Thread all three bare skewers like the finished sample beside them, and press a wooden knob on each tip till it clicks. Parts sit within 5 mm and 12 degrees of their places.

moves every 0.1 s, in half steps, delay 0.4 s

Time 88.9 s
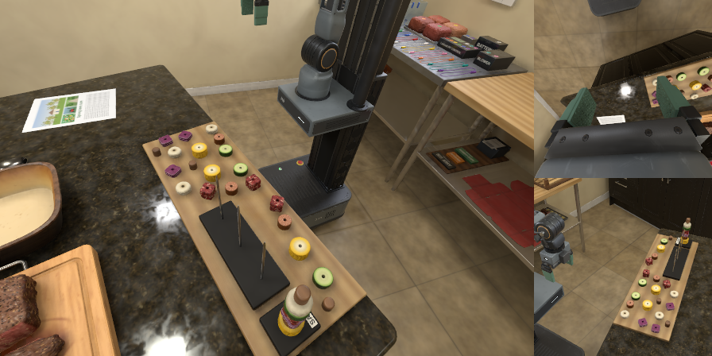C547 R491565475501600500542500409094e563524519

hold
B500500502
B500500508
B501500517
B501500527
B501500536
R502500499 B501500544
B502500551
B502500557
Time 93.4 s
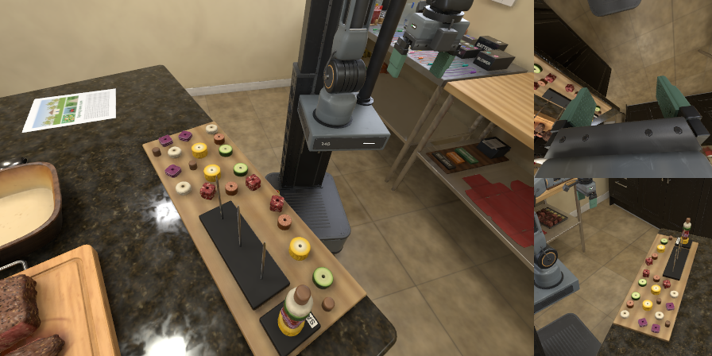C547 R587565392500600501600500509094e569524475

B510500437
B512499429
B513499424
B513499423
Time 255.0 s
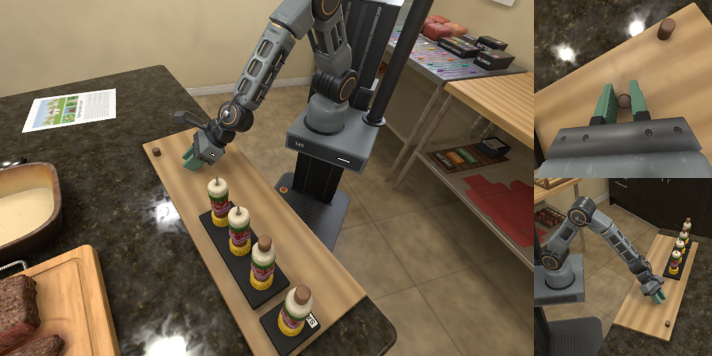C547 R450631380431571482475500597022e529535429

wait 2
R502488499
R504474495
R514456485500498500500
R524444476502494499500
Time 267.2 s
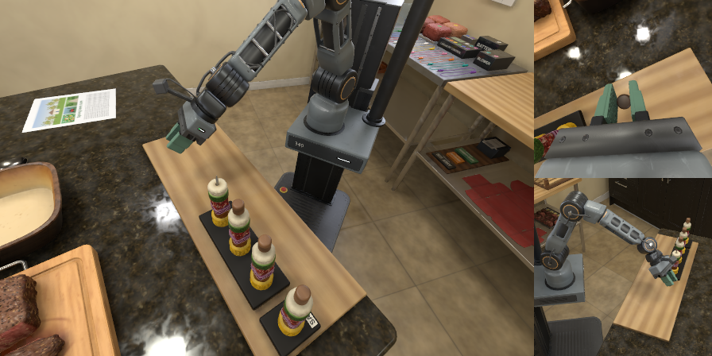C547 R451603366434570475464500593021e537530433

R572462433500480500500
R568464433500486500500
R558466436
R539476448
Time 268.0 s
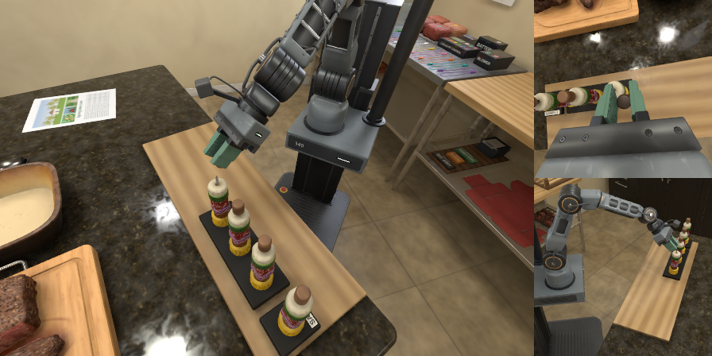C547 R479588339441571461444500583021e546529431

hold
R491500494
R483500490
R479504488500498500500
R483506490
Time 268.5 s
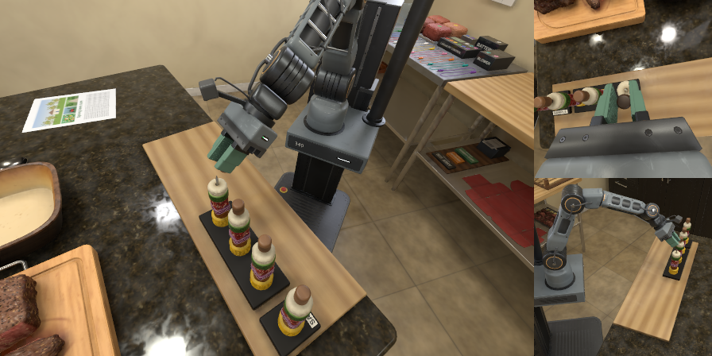C547 R480587336441571461444500583021e546529429

R488506494
R493508497
R497512500
R500516500
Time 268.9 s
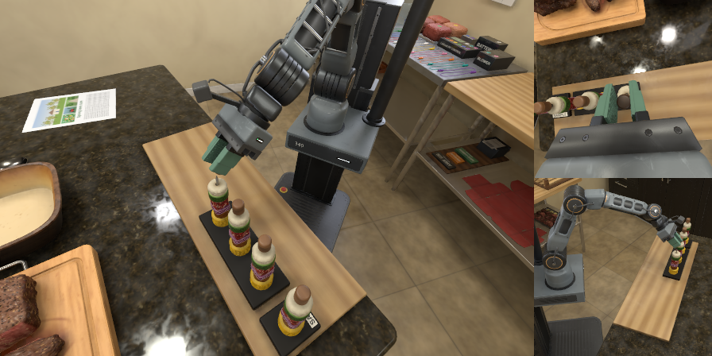C547 R477588334442571460443500582021e544531427

R502520499
R502520499
R500516500
R500510500
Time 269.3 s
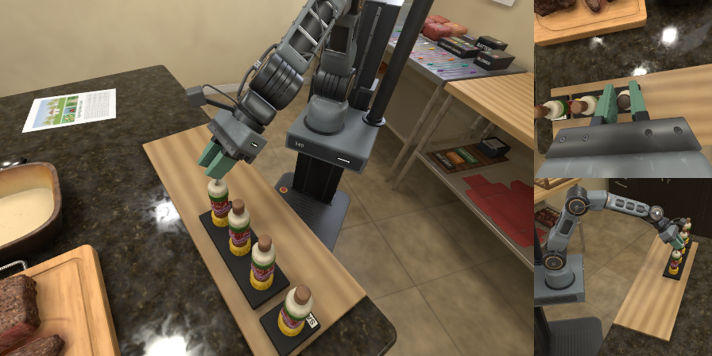C547 R476590333442571460443500582021e543531426

R499512498
R497518500
R497522500
R497526500
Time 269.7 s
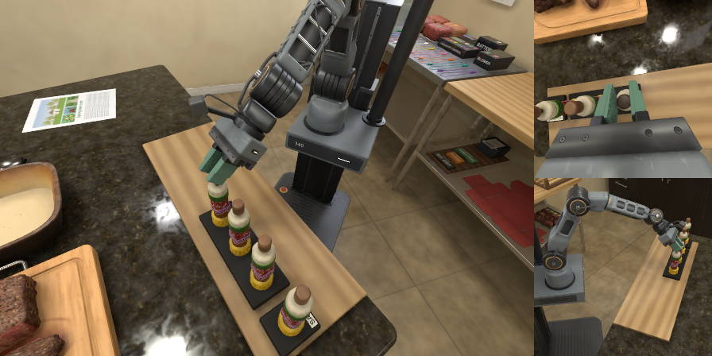C547 R476593333442571460443500582021e543532425

hold
hold
R499516498
R499508498
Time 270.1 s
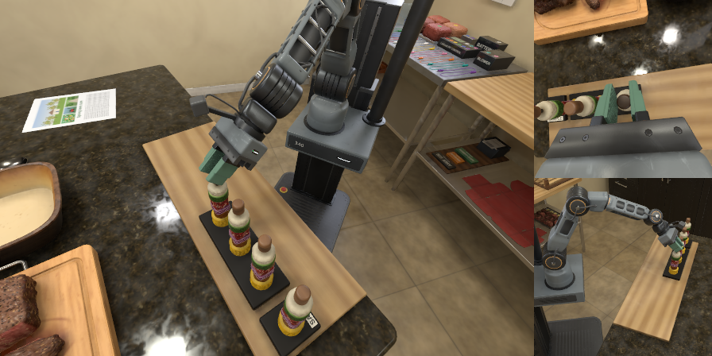C547 R476593333441570459443500582021e543532425

R499502498
R500496500
R500494500
hold
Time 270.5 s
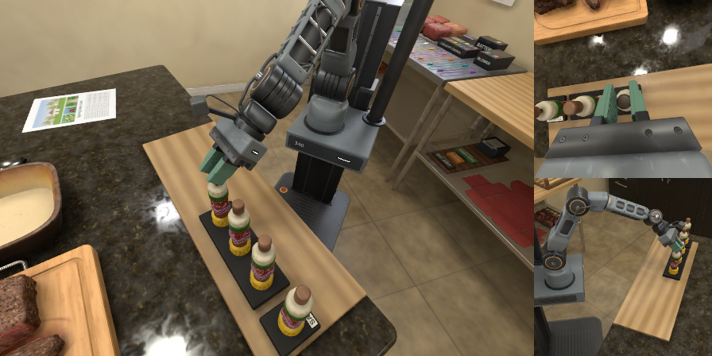C547 R476593333441570459443500582021e543532425

hold
R500500500
hold
hold
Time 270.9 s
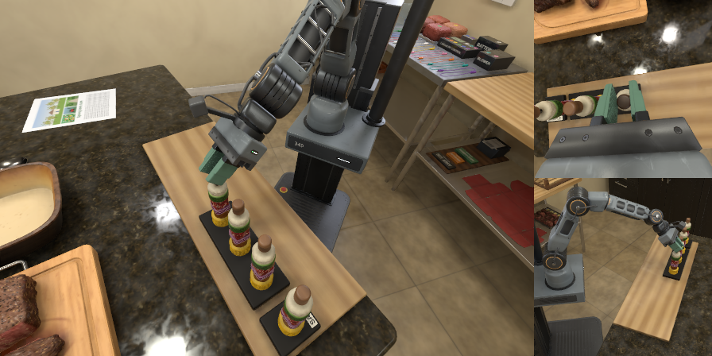C547 R476593333442571460443500582021e543532425

hold
hold
hold
hold
hold
R500500500500500500511
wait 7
R502498503
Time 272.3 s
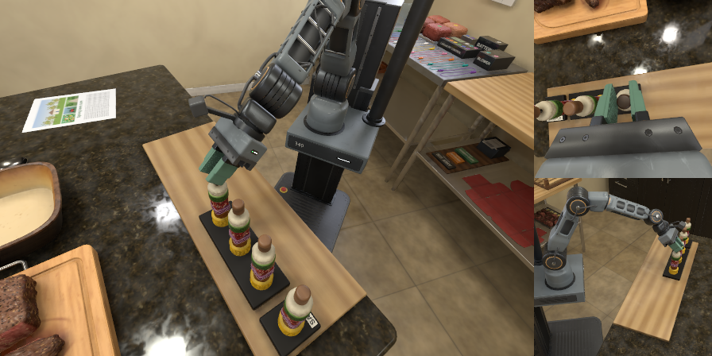C547 R476593333442571460443500582021e543532425

R514486510
R531472520500500500540
R553460534500500500540
R568456548500500500540
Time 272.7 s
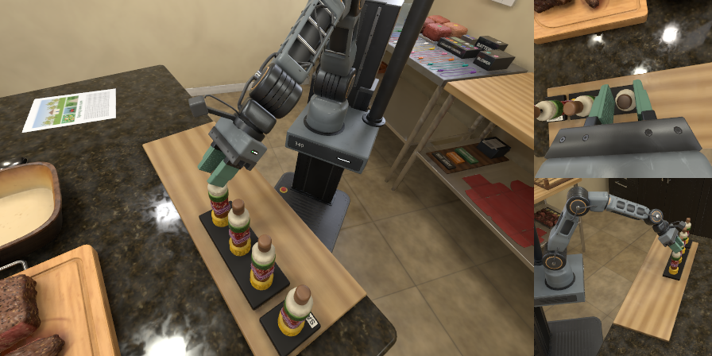C547 R476593334442571460443500582032e543532425

R575458552500500500540
R571464550500500500540
R558476538500500500540
R538488527502500499540
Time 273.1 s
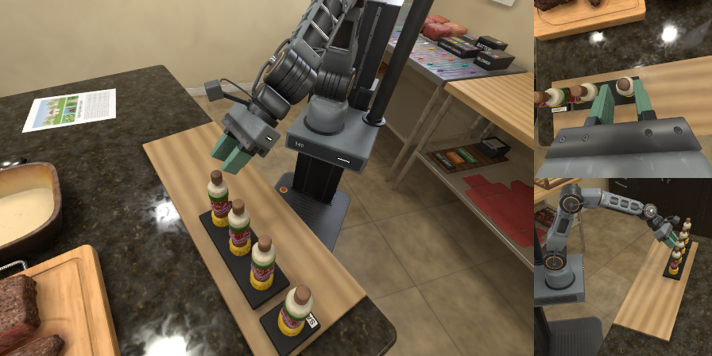C547 R486586340442570460443500582032e550527434

R518496512502502499536
R505498504
hold
hold
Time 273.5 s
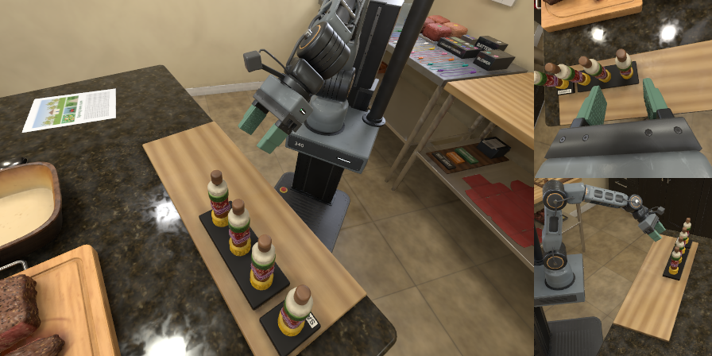C547 R498580348442570459443500582067e556524446

hold
hold
hold
hold
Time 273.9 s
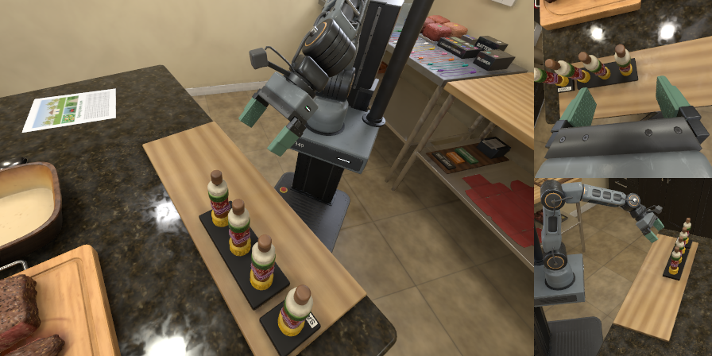C547 R499580349441571460444500583094e556524446

hold
hold
hold
hold
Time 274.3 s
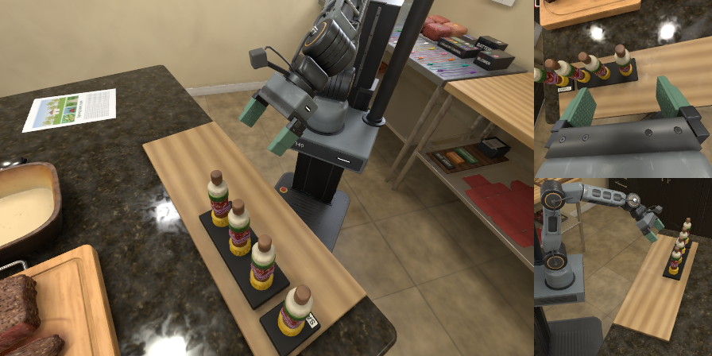C547 R499580349441571460444500583094e556524446

hold
hold
hold
hold
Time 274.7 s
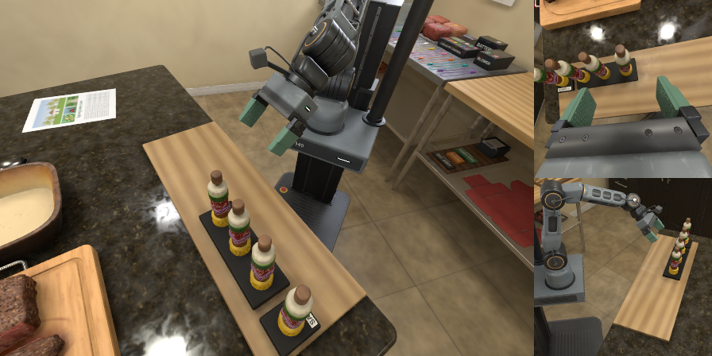C547 R499580349441571460444500583094e556524446

done
